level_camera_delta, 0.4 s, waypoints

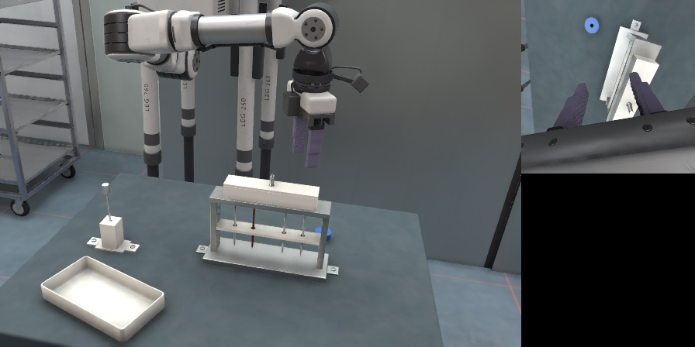R 98 351 789, 1 100 -1, 29 -1 -96, 56. Base. Camera 562, 2 45 89, 100 -5 0

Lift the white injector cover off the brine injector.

R445518459500551500500 B500500500
